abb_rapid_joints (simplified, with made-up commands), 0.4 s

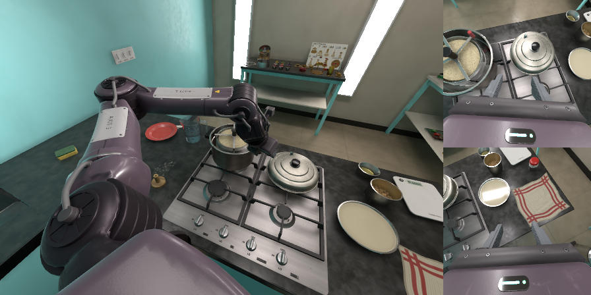R joints 118 83 -106 138 -75 -17 -38, 451 -285 1163, 58 1 -82, 1 -100 0, 62. L joints 107 67 -103 119 -67 -21 -39, 544 273 1145, 58 2 -81, 4 -100 0, 62. Torso joints 848. Base. Head 46 42. Camera 113 60 1566, 52 53 -67, 72 -70 0
T_ROB_R: MoveAbsJ [118.5,83.1,-105.9,137.9,-74.5,-17.1,-37.7], v10, fine, tool0;
T_ROB_R: g_MoveTo 62.0;
T_ROB_L: MoveAbsJ [107.4,67.3,-103.0,119.2,-67.5,-21.5,-39.5], v10, fine, tool0;
T_ROB_L: g_MoveTo 62.1;
Set_torso [848.4];
Set_base [0.0,0.0,0.0];
Set_head [45.9,41.9];

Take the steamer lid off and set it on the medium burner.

T_ROB_R: MoveAbsJ [118.4,82.9,-106.0,137.7,-74.4,-17.2,-37.8], v10, fine, tool0;
T_ROB_L: MoveAbsJ [111.7,74.5,-102.8,125.3,-70.4,-18.0,-41.9], v150, fine, tool0;
Set_base [0.0,-0.2,0.0];
